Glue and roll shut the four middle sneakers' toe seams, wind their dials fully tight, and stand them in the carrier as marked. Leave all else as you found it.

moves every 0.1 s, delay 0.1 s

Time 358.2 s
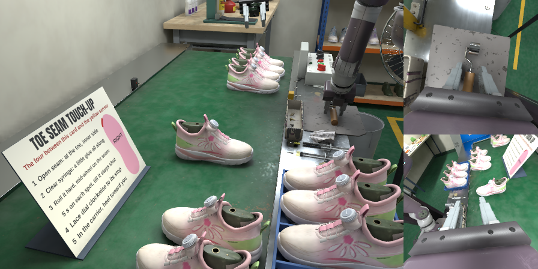C527 R541547534496550413401510510040e595495547 L616624538513586549597500474040e615507488

hold
hold
hold
hold
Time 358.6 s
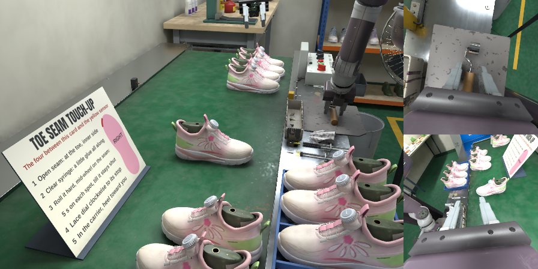C527 R540547535496550413401510510040e595495547 L616624538513587548597500474040e615507488

hold
L500498499500500500460
hold
hold
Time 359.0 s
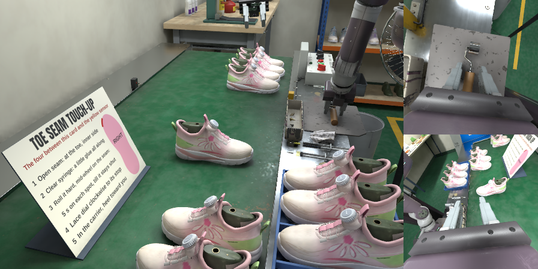C527 R540547535496550413401510510040e595495547 L616623538513587548597500474021e615507488

hold
hold
hold
hold
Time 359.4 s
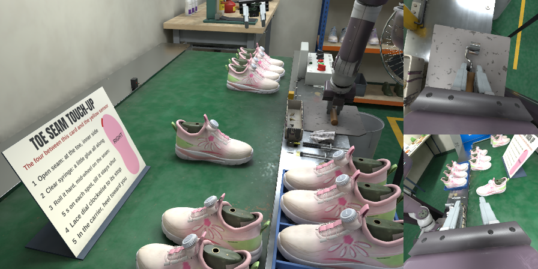C527 R540547535496550413401510510040e595495547 L616623538513587548597500474021e615507488

hold
L501498499
L501496499
L501491499
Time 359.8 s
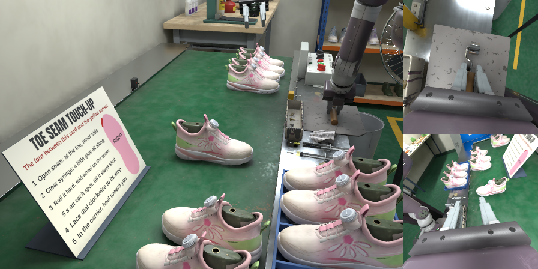C527 R540547535496550413401510510040e595495547 L616623538513587548597500474021e615507488

L501482498
L501472499
L502467498
L502469498
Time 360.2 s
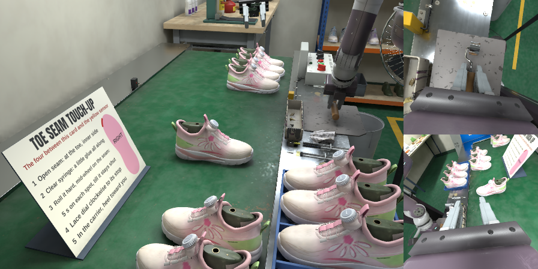C527 R540547535496550413401510510040e595495547 L616615538513586549597500474021e615497487

L501480499
L501492499
hold
hold
